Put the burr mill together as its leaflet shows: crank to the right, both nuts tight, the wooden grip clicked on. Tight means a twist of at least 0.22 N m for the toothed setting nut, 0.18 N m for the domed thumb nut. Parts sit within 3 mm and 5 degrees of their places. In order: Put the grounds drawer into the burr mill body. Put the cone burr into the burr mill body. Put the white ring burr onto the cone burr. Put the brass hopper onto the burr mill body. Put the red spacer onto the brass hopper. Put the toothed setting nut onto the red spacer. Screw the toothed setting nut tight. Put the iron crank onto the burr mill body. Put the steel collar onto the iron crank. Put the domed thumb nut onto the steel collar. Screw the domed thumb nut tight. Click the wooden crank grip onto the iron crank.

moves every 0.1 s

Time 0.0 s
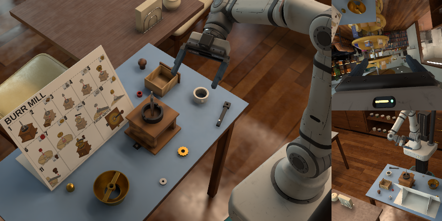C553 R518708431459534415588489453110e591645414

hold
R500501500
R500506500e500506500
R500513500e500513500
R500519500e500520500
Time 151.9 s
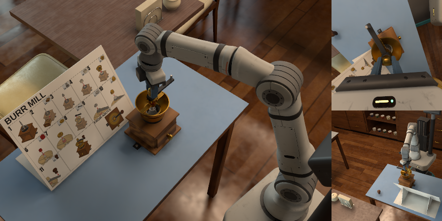C553 R489755459501600500534500406027e570692415

R500500499500550500500
R500500499500540500510
R500500499500524501508
hold
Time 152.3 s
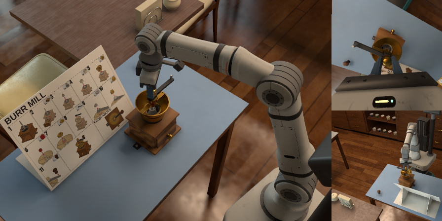C553 R489755459500600500481500402027e570692415

R500500499500502500500
hold
hold
hold
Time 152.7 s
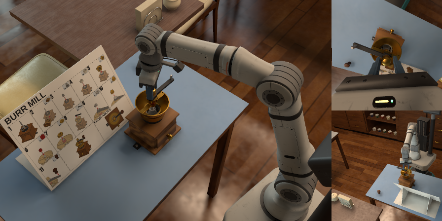C553 R488756459500600500477500403035e570692415

R500500500500485500500
R500500500500469500500
R500500500500455500500
R500499500500448500500
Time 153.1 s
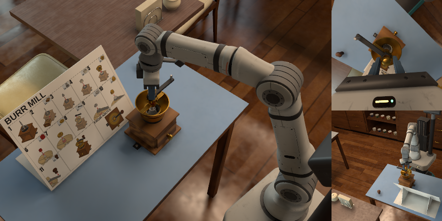C553 R488756459500600500513500401035e570692415

R500499500500443500500
R500500500500442500500
R500500500500442500500
R500500500500442500500
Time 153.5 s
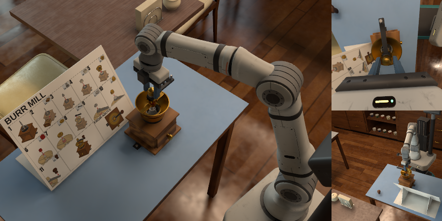C553 R488756459500600500580500440035e570692415

R500500500500442500500
R500500500500442500500
R500500500500442500500
R500500500500442500500
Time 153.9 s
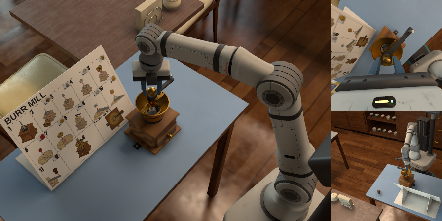C553 R488756459500600500599500516035e570692415

R501500500500443500500
R501499500500443500500
R500499500500442500500
R500500500501442500500
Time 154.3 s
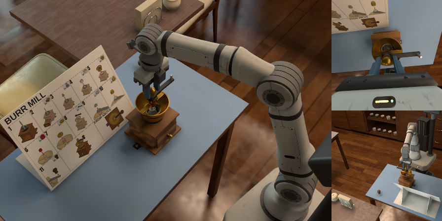C553 R489755459500600500557500582035e570692415

R500500500501442500500
R500499500500442500500
R500500500500442500500
R500501500500442500500
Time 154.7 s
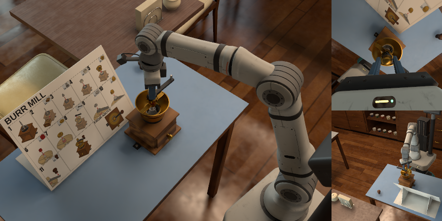C553 R488756459500600500480500598035e570692415

R500500500500442500500
R500499500500443500500
R500500500500443500500
R501499500501442501500
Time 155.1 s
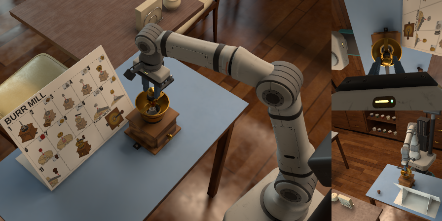C553 R488756459500600500416500554035e570692415

R500500500501442501500
R500500500500442500500
R500500500500442499500
R500500500500443500500
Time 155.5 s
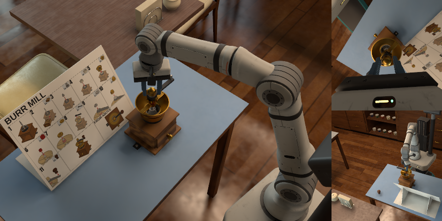C553 R488756459500600500401500486035e570692415

R500499500500450501500
R500500500500460500500
R500500500501476500500
hold
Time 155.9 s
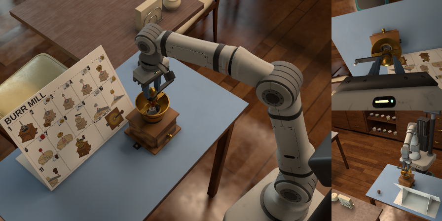C553 R488756459500600500429500429035e570692415

hold
R500499500500500500479
hold
hold
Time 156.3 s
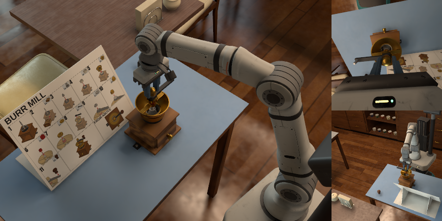C553 R489755459500600500432500427028e570692415

hold
hold
hold
R500500499499515500500
R500500499499532500500
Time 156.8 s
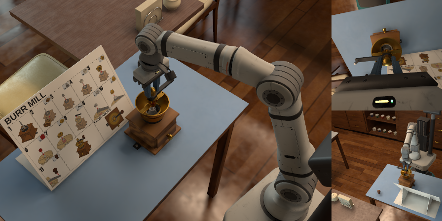C553 R489755459500600500428500431027e570692415

R500500499499547500500
R500500499500554500500
R500500499500558501500
R500500499500559501500
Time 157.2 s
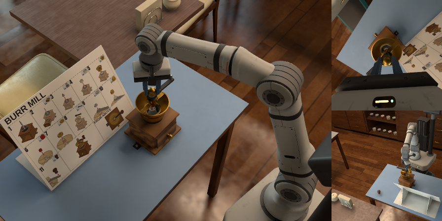C553 R489756459500600500400500495027e570692415

R500500499499560500500
R500500499499560500500
R500500499499559500500
R500500499500559500500
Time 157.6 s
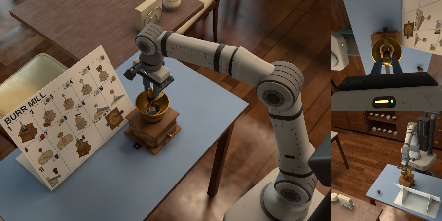C553 R488756459500600500429500570027e570692415

R500500499500560500500
R500500499500560500500
R500500499500559500500
R500500499500559501500
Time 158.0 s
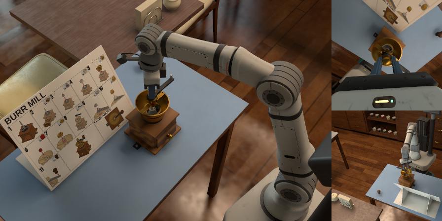C553 R488756459500600501504499600027e570692415

R500500499500560501500
R500500499499559500500
R500500499499552500500
R500500499499545500500
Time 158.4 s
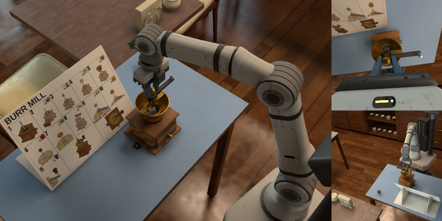C553 R488756459500600501574499567027e570692415

R500500499500536500500
R500500499500528500500
R500500499500520500500
R500500499500514500500
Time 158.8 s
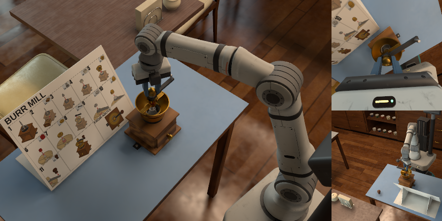C553 R489756459501600501595499532027e570692415

hold
R500500499500503500500
hold
hold
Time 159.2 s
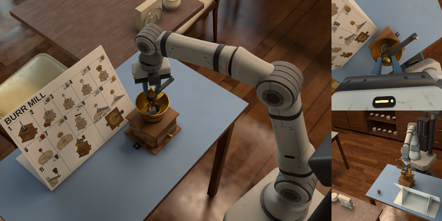C553 R489756459501600501597499525027e570692415

R500500499500509500500
R500500499499519501500
R500500499499525501500
R500500499500524500500
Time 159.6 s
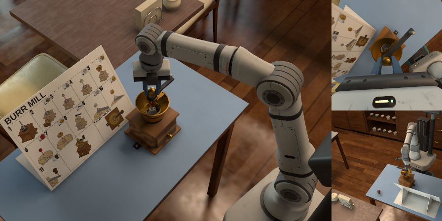C553 R489756459500600500600500504027e570692415

R500500500500515500500
R500500500500506500500
hold
hold
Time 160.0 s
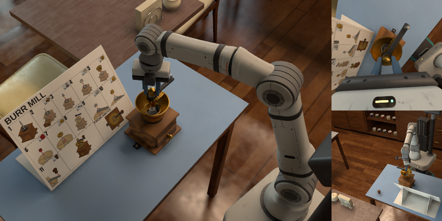C553 R488756459500600500600500491027e570692415

R500500501500507500500
R500500501500514500500
R500500501500518500500
R500500500500517500500
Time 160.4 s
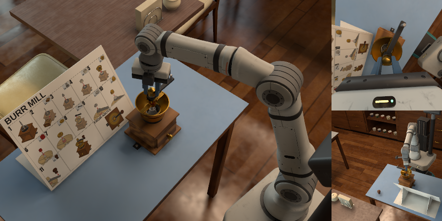C553 R488756459500600500597500477027e570692415

R500500500500511500500
hold
hold
R500500500500501500514
hold
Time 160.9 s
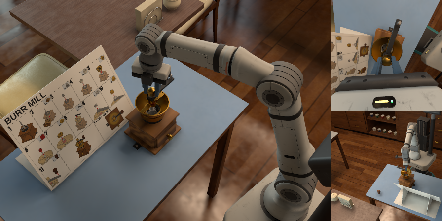C553 R488756459500600500595500468026e570692415

hold
hold
hold
hold
R500498500
